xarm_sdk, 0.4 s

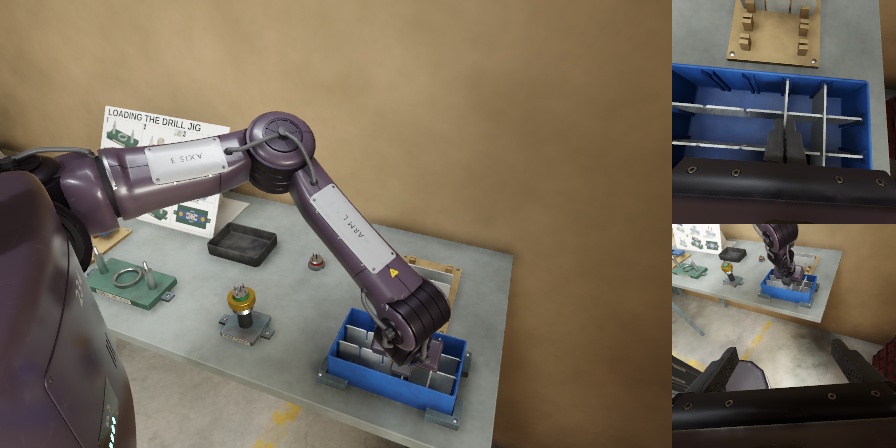R 363 -300 317, 26 78 -57, 95 -32 0, 110. L 565 141 57, 37 39 -84, 73 -69 0, 1. Base. Camera 243 -303 735, 30 76 -58, 93 -37 0
right.set_servo_cartesian([363.1, -300.1, 316.8, -179.9, -55.1, 71.2])
right.set_gripper_position(850)
left.set_servo_cartesian([564.8, 141.3, 57.0, -179.8, -32.7, 46.6])
left.set_gripper_position(8)
base.move(0.0, 0.0, 0.0)

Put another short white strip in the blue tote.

right.set_servo_cartesian([363.1, -300.0, 316.9, -179.9, -55.1, 71.2])
left.set_servo_cartesian([564.8, 141.6, 54.1, -179.9, -32.7, 46.5])
left.set_gripper_position(171)
base.move(0.0, -0.1, 0.0)
